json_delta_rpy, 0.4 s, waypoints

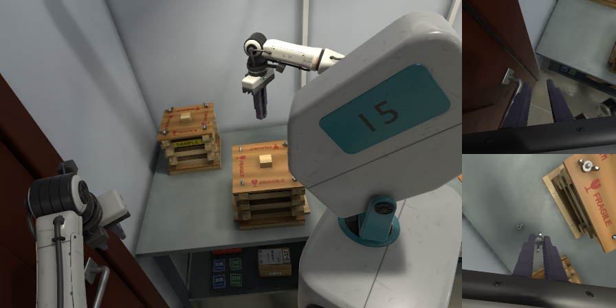R 547 -377 245, 0 0 -100, 3 100 0, 16. L 518 279 329, 36 -14 -92, -35 -94 1, 31. Base. Camera 35 355 846, 52 -54 -66, -79 -59 -14

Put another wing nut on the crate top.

{"right": {"position": {"x": -1.1, "y": -1.4, "z": 0.4}, "rotation": {"roll": 0.1, "pitch": -0.2, "yaw": 0.0}, "grip": 0.00}, "left": {"position": {"x": 0.6, "y": -1.4, "z": 0.0}, "rotation": {"roll": 0.1, "pitch": 0.1, "yaw": 0.0}}, "base": {"forward": 0.0, "left": 0.0, "turn_left": 2.9}}
